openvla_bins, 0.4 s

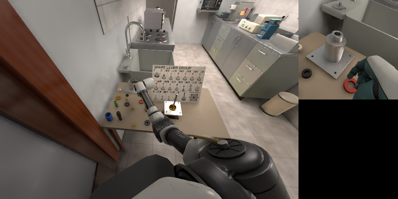R -88 -65 859, -36 61 70, -1 -76 65, 36, tips 15 12 125, 15 81 125, 6 44 75, -10 40 66, -22 39 59. Base. Head -29 46. Camera 672, 2 -67 -75

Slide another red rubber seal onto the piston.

138 116 160 124 142 153 95 128 128 128 128 128 128 128 128 128 128 128 128 128 128 128 128 128 128 128 128
